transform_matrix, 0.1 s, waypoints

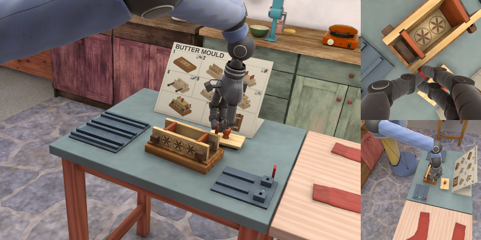R 618 -821 113, 6 12 -99, 81 57 11, 0, tips 0 -7 175, 15 10 177, -15 2 175. Base. Camera -415 -999 652, 85 26 -45, 32 -95 7
matrix: -0.584 0.810 0.057 0.618 0.810 0.575 0.118 -0.821 0.062 0.115 -0.991 0.113; gripper: 0.000; thumb: 0.000 -0.007 0.175; index: 0.015 0.010 0.177; middle: -0.015 0.002 0.175
base: 0.000 0.000 0.000

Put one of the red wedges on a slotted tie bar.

matrix: -0.584 0.810 0.057 0.619 0.810 0.575 0.117 -0.822 0.062 0.114 -0.991 0.107; thumb: 0.000 0.011 0.165; index: 0.015 -0.011 0.168; middle: -0.015 -0.008 0.170
